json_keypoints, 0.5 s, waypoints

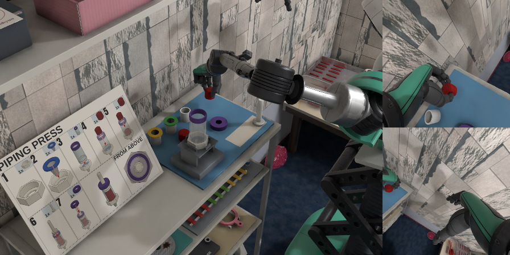R 515 -98 323, 0 0 -100, 100 0 0, 96, tips 15 -12 123, 21 106 124, 4 106 125, -13 107 122, -28 104 102. L 597 152 76, 1 0 -100, -87 49 -1, 25, tips 15 -24 124, 23 -64 125, 6 -64 125, -10 -41 60, -21 -41 55. Camera -134 1256 1051, 45 -61 -66, -81 -59 -1
{"right": {"points": [515.5, -97.7, 443.5, 457.2, -97.6, 323.6, 573.2, -97.6, 323.4], "thumb": [15.0, -12.0, 123.1], "index": [21.1, 105.6, 124.2], "middle": [4.0, 106.3, 125.3], "ring": [-12.5, 106.7, 121.6], "little": [-28.1, 104.4, 102.2]}, "left": {"points": [596.3, 153.0, 196.4, 577.7, 163.3, 76.3, 616.6, 141.4, 76.6], "thumb": [14.6, -24.3, 124.5], "index": [23.4, -63.6, 125.4], "middle": [6.5, -64.3, 125.1], "ring": [-9.6, -41.4, 60.3], "little": [-21.2, -40.5, 54.7]}}

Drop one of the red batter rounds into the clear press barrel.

{"right": {"points": [514.7, -97.4, 443.2, 456.5, -97.4, 323.3, 572.5, -97.4, 323.1]}, "left": {"points": [557.8, 222.9, 286.4, 543.5, 225.5, 166.4, 572.7, 220.2, 166.5], "thumb": [14.9, -27.3, 124.0], "index": [22.9, -60.7, 124.2], "middle": [6.4, -62.4, 124.5], "ring": [-9.6, -40.6, 64.2], "little": [-21.4, -39.4, 57.7]}}
